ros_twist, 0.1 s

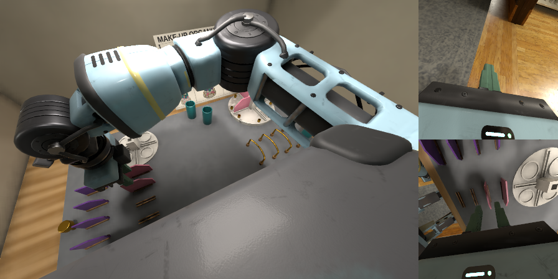R 393 117 923, 0 0 -100, 100 -1 0, 28. L -161 267 388, -82 0 -57, 0 100 0, 0. Base. Head -25 56. Camera 182 -30 1289, 51 -24 -83, -42 -91 0

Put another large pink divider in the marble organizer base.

right_twist: {linear: {x: 0.003, y: -0.013, z: -0.069}, angular: {x: 0.00, y: 0.00, z: 0.00}}
right_gripper: {position: 0.028}
left_twist: {linear: {x: 0.000, y: 0.000, z: 0.000}, angular: {x: 0.00, y: 0.00, z: 0.00}}
left_gripper: {position: 0.000}
cmd_vel: {linear: {x: 0.000, y: 0.000}, angular: {z: 0.00}}
head: {pan: 0.00, tilt: 0.00}
